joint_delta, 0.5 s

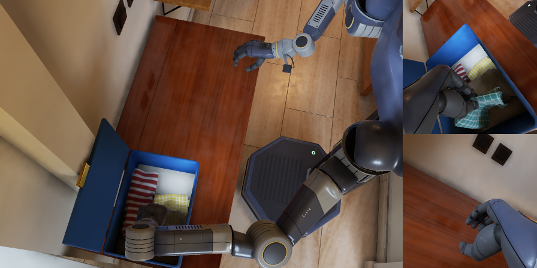R joints 81 71 -146 124 143 54 -63, 396 -201 92, 41 15 -90, 91 -7 40, 35, tips 15 22 124, 21 71 125, 4 72 125, -13 72 122, -28 74 109. L joints 52 75 -58 43 79 -101 -100, 533 458 179, 4 26 -97, -6 97 25, 0, tips 15 -36 125, 21 -49 125, 4 -49 125, -13 -47 122, -27 -49 110. Torso joints 620. Base. Camera 401 558 1233, 7 -37 -93, -97 -23 2

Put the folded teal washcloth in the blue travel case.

R500499500499499500500499t500499500i500500500m500500500r500500500l500500500 L502473474513494536502500t504465484i497518491m500507496r500500500 B500500500
